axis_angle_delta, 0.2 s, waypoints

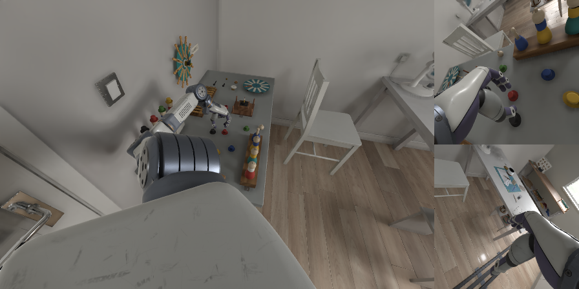R 621 67 1240, 0 0 -100, 100 0 0, 96, tips 15 -12 123, 21 106 124, 4 106 125, -13 107 122, -28 104 102. L 307 678 863, 0 0 -100, -100 9 0, 39, tips 15 -20 124, 24 -73 125, 7 -74 125, -10 -40 66, -21 -39 60. Base. Head 71 48. Camera 76 74 1435, 22 63 -75, 94 -33 0

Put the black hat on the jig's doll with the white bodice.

right position: 0.0 0.0 0.0
left position: -2.2 3.4 -2.0; rotation: 0.94 0.33 0.02 0.3; gripper: 3.9; thumb: 0.0 0.0 0.0; middle: 0.0 0.0 0.0; ring: 0.0 0.0 -0.1; little: 0.0 0.0 -0.1
base: 0.0 0.0 0.0
